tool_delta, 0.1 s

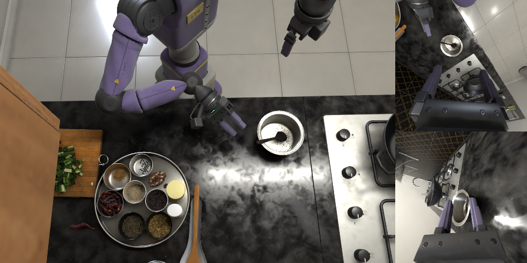R 108 936 317, 71 31 -63, -58 77 -28, 30. L 216 668 431, 0 100 0, 69 0 72, 68. Camera 1084, 0 95 31, 100 0 0

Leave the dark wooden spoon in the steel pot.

done
